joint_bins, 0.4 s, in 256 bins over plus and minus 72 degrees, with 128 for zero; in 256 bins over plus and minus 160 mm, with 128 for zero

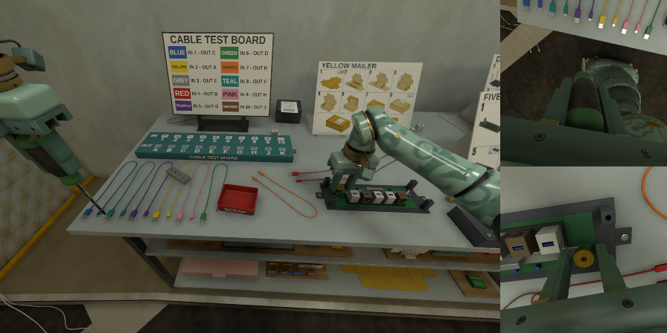R joints 76 38 -64 83 -152 122 172, 565 -253 43, 0 0 -100, -9 100 0, 31. L joints 147 68 -111 119 161 -127 95, 382 322 271, 0 0 -100, -2 -100 0, 29. Torso joints 284. Base. Camera 171 4 475, 74 4 -68, 5 -100 0

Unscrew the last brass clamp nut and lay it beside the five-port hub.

128 128 128 128 128 128 129 1 128 128 128 128 128 128 128 44 128 128 128 128
